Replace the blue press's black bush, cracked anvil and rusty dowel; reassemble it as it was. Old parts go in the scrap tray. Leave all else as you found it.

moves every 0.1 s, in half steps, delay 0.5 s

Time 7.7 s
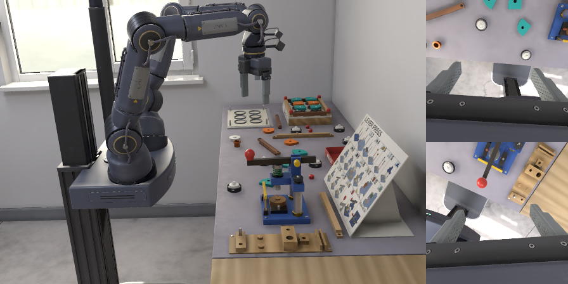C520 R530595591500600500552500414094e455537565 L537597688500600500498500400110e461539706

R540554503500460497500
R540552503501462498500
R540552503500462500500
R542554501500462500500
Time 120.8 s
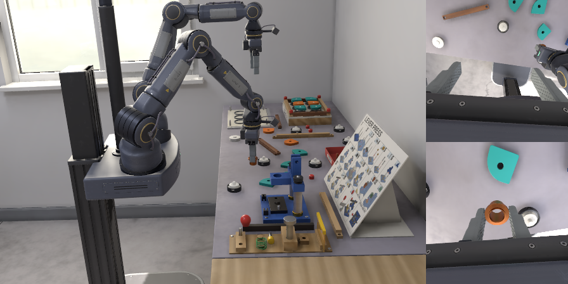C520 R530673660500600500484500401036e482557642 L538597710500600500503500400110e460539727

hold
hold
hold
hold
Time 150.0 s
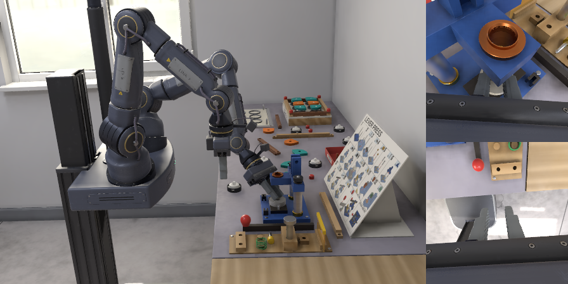C520 R503643561500600500498500400024e446532576 L548683600554563444427500431017e506582677

hold
hold
hold
hold
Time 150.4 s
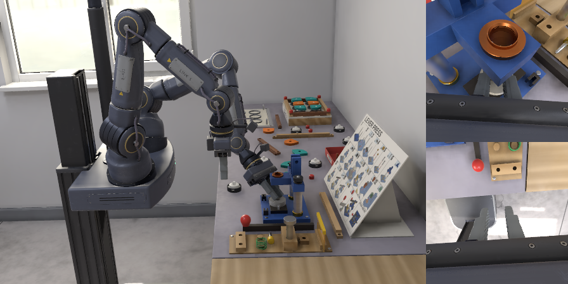C520 R503643561500600500498500400024e446532576 L548683600554563444428500431017e506582677

L499496502
hold
hold
hold
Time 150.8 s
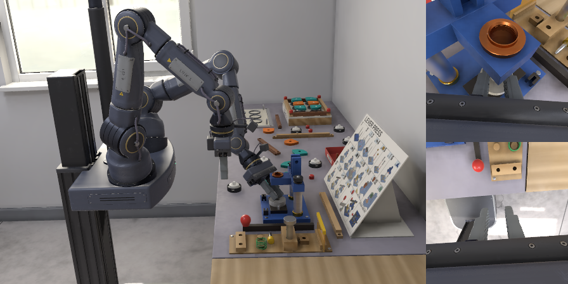C520 R503643561500600500498500400024e445532576 L548683600554562443428500431026e506582678

R510502497500492500497 L486488515
R522508494500484500500 L473476530
R538514489500474500500 L465468546500498503500
R551518486500466500500 L462466557502494507500
R558520483500462500500 L462466574506488515500
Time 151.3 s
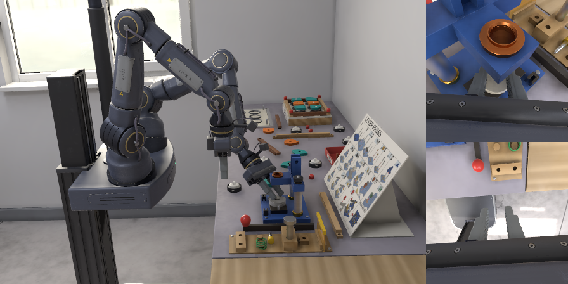C520 R503643561500600500498500400024e446532576 L548682601554562443428500431028e506581678

R559522482501460498500e564526501 L461464591509482522500
R558520483500462497500 L463462602511478526500
R560520483500460497500 L460462610514474528500
R560522483500460500500 L458462609514474528500
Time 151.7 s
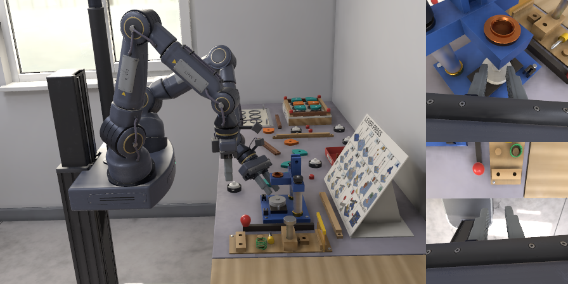C520 R507644560500600500508500400024e451534576 L543678606554563444428500431028e504577682

R560522480500460500500 L458462609514476528500
R560522483500460500500 L459462612513476530500
R559520485500460497500 L458460609513476530500
R560522483500460497500 L458458609513474530500
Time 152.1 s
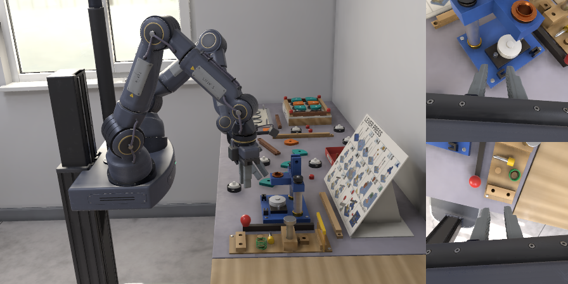C520 R520649556499600500535500406021e464539577 L536671623551572453436495423028e494561689

R560522480501460498500 L458458609514474528500
R560522480500460500500 L458460609514476528500
R560522483498460499500 L457460610514476528500
R559520485498460499500 L457458610514476528500e452484484
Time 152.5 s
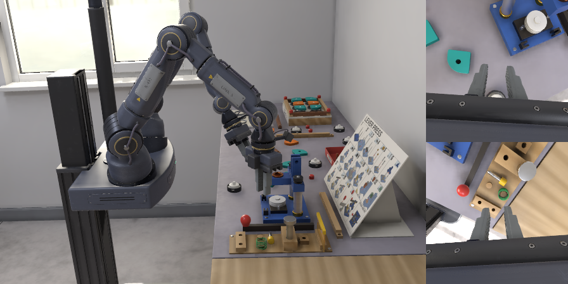C520 R533654552499600500560501420021e475546574 L528664645542585468452491413028e476545690

R560520483501462498500 L455458609514476528500
R560522480501460498500 L458458606514476528500
R559522482500460500500 L461462598514478528500
R560522483498460499500 L467468583513482522500
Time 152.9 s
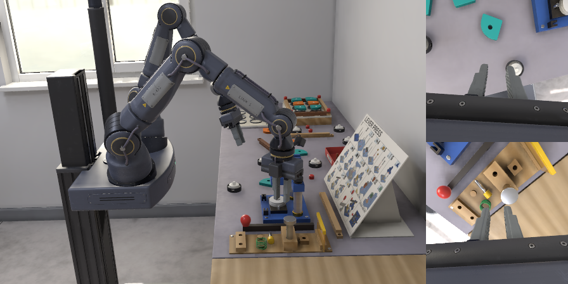C520 R545658548499600500580501440021e485555569 L519656667528594482470491405028e459535685

R556520485500464497500 L477476558509486514500
R546522485501468498500 L486486532506492509500
R534522488500476500500 L494494511502498504500
R522528494500486500500
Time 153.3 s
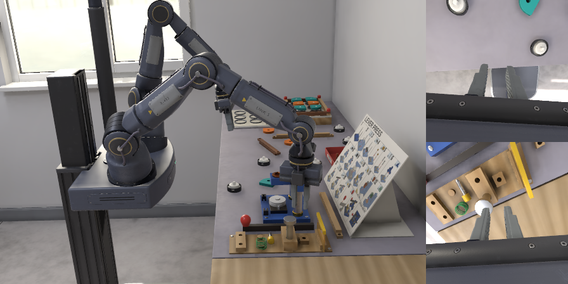C520 R558663545499600500593501464021e493566565 L510648688512599493487495401028e450532685

R511532498498492499500 L499498502
R501522498
hold
hold
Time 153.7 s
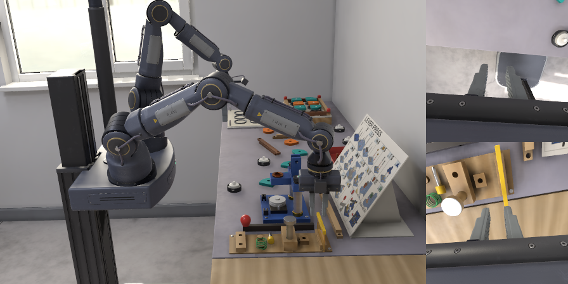C520 R570668541499600500600501492021e501582561 L505643701500600500498500400028e448532685

R499498502
R499500502
R499512502
R497526500501500498500
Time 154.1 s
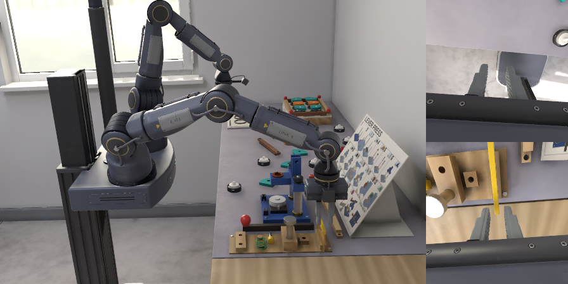C520 R573674541499600500600501498021e503587561 L505643701500600500498500400028e448532685

R497534500
R497534500
R497530500
R497526500
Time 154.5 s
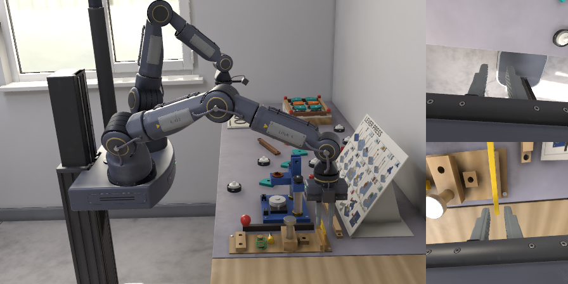C520 R573674541500600499600500497021e503587561 L505643701500600500498500400028e448532685

R497514500
R497504500
hold
R499498502498500499479
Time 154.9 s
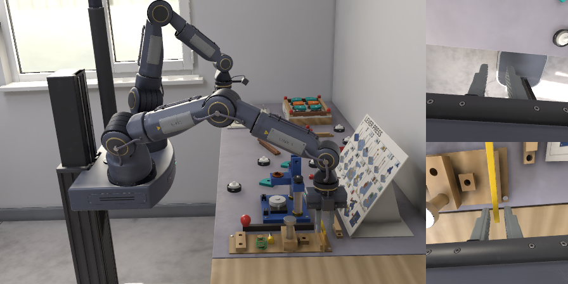C520 R573681541500600500600500498021e504590561 L505643701500600500498500400028e448532685

R499498502
hold
hold
hold
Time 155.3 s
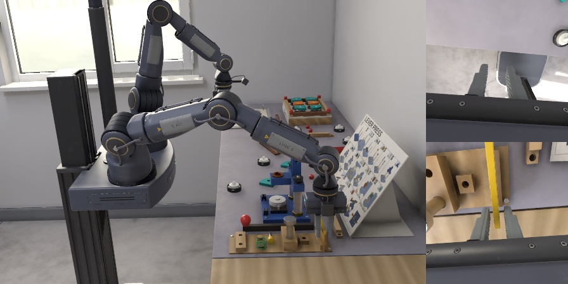C520 R573684541500600500600500497021e504592560 L505643701500600500498500400028e448532685

hold
hold
hold
hold
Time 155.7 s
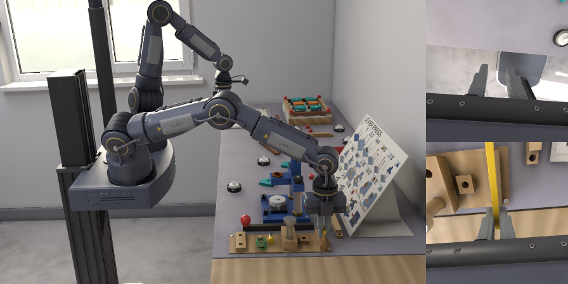C520 R573684541500600499600500497007e504592561 L505643701500600500498500400028e448532685

hold
R497496500
hold
R498496503
Re504504508
hold
R497494500
R498478499
R497460500
R486444505
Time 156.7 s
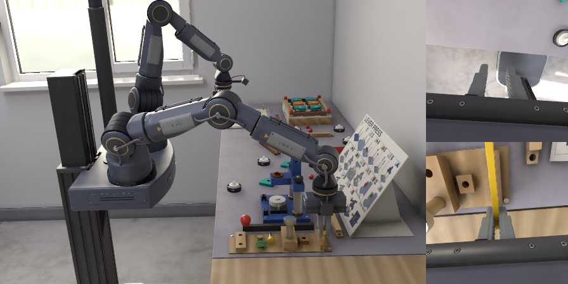C520 R573684541500600499600500497007e504591561 L505643701500600500498500400028e448532685

R473436510502500501500
R459418514
R448408519
R442400524503500500500
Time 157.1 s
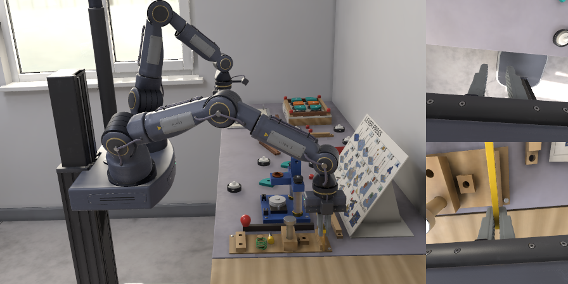C520 R573682541500600499600500497006e504590562 L505643701500600500498500400028e448532685

R437402527
R438420536
R438436546502500501500e445432523
R435456563
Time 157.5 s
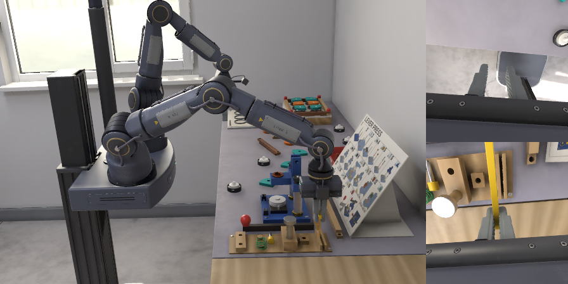C520 R568670542500600500600500497006e499578562 L505643701500600500498500400028e448532685

R431472578502500501500
R433494589502500501500
R436514595
R450538593502500501500
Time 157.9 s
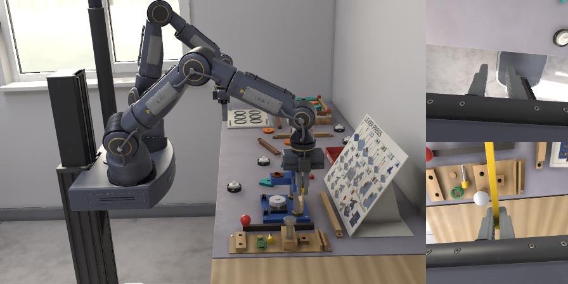C520 R557651548501600501600499497006e487559564 L505643701500600500498500400028e448532685

R463558592
R480576580504500501500
R489584572e546528539
R494582561
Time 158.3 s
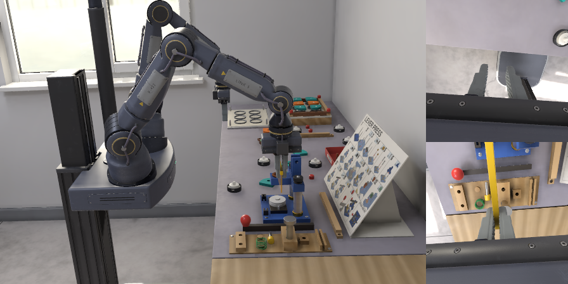C520 R543645563501600502600499497006e475547570 L505643701500600500498500400028e448532685

R496574555
R502558537
R506540519
R504520505
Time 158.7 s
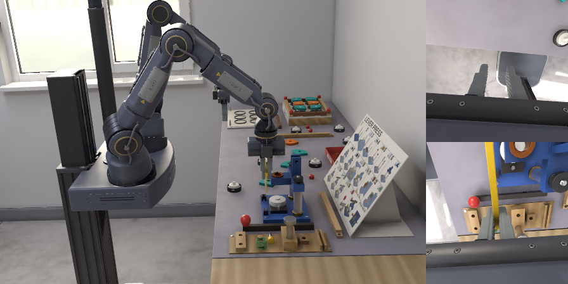C520 R535656581500600503600500497006e476546576 L505643701500600500498500400028e448532685

hold
R498498499
hold
hold
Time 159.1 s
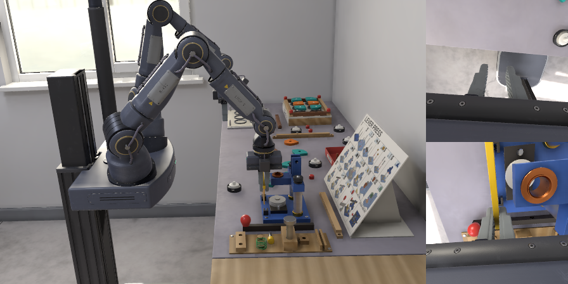C520 R535671592500600504600500497006e484553583 L505643701500600500498500400028e449532685

R500504500
R501510498
R499510494
R499502492
R498498496498500499500
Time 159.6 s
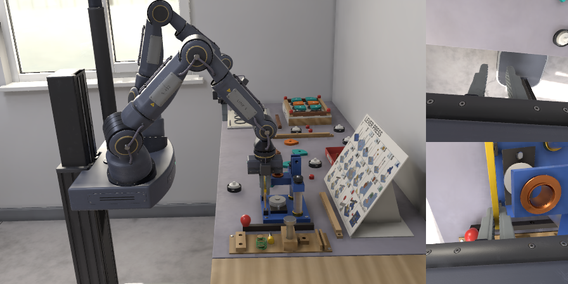C520 R536674592500600504600500497006e486555584 L505643701500600500498500400028e449532685

R497498500496500499500
R498500503493500500500
hold
R499498502497500500500
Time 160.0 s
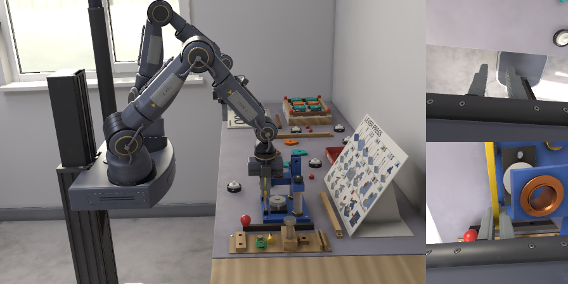C520 R536676592500600504600500497006e487556584 L505643701500600500498500400028e449532685

hold
hold
hold
R498506499
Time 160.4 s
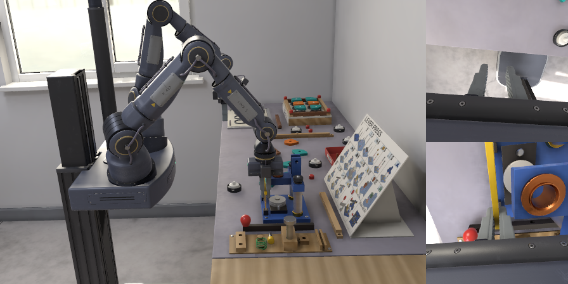C520 R536676592500600501600500497006e487556586 L505643701500600500498500400028e449532685

R498514499
R497518500
R499516502500500500512
R497510500
